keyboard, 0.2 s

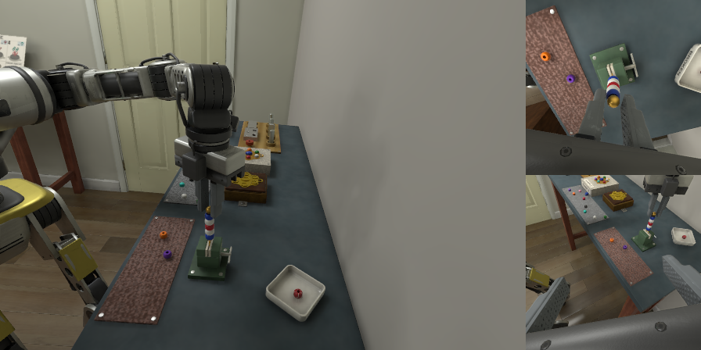R -357 169 214, 48 52 70, 87 -27 -41, 110. L -69 297 405, 0 100 0, 85 0 -53, 20. Camera 442, 4 48 87, 100 -9 0

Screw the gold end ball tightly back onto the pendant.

L> r1 q20
